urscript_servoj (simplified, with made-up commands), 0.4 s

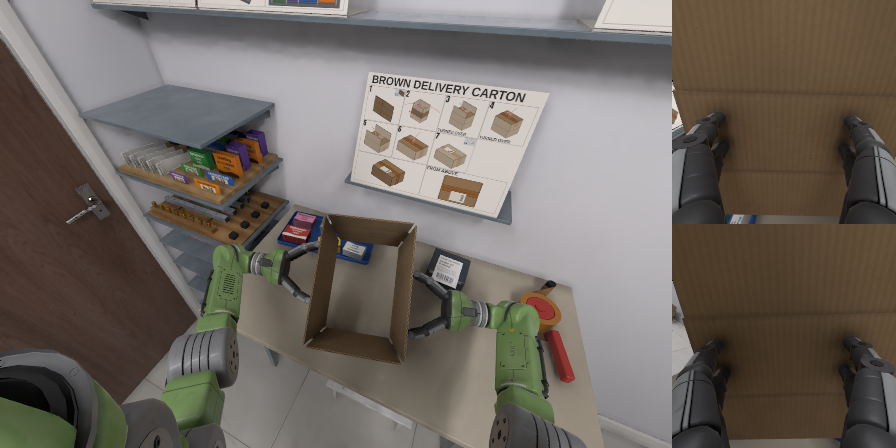R joints 19 -5 65 18 138 -139 6, 497 -86 200, 0 100 0, 84 0 55, 126, tips 18 -74 146, 18 74 146, -18 74 146, -18 -74 147. L joints 23 8 51 23 146 -148 17, 528 134 222, 0 -100 0, -83 0 -55, 126, tips 18 75 146, 18 -73 146, -18 -74 146, -18 75 146. Torso joints 790. Base. Camera 116 15 792, 72 14 -68, 19 -98 0
right: servoj([0.3248, -0.0927, 1.1331, 0.3080, 2.4158, -2.4181, 0.1031])
right: rq_move(0)
right: set_thumb([0.018, -0.074, 0.146])
right: set_index([0.018, 0.074, 0.146])
right: set_middle([-0.018, 0.074, 0.146])
right: set_ring([-0.018, -0.074, 0.147])
left: servoj([0.3999, 0.1371, 0.8852, 0.4073, 2.5560, -2.5749, 0.3046])
left: rq_move(0)
left: set_thumb([0.018, 0.075, 0.146])
left: set_index([0.018, -0.073, 0.146])
left: set_middle([-0.018, -0.074, 0.146])
left: set_ring([-0.018, 0.075, 0.146])
set_torso([0.790])
set_base([0.000, 0.000, 0.0000])

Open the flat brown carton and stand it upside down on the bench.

right: servoj([0.2238, -0.1182, 1.1506, 0.2747, 2.3132, -2.2478, 0.4301])
right: set_thumb([0.018, -0.073, 0.147])
right: set_index([0.018, 0.072, 0.148])
right: set_middle([-0.018, 0.072, 0.147])
right: set_ring([-0.018, -0.071, 0.148])
left: servoj([0.4534, 0.3747, 0.7092, 0.1686, 2.5285, -2.6541, 0.6570])
left: set_thumb([0.018, 0.073, 0.147])
left: set_index([0.018, -0.073, 0.147])
left: set_middle([-0.018, -0.074, 0.147])
left: set_ring([-0.018, 0.073, 0.146])
set_torso([0.782])
set_base([0.000, 0.000, 0.0005])
